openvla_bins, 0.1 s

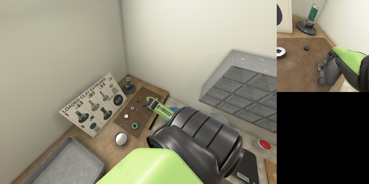R 89 122 834, 0 62 79, 2 -78 62, 14, tips 18 26 107, 18 66 108, 7 44 66, -10 41 58. Base. Head -38 52. Camera 754, 0 -62 -78

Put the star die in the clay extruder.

127 121 122 130 130 124 0 128 128 128 128 128 128 128 128 127 128 129 126 128 128 128 128 128
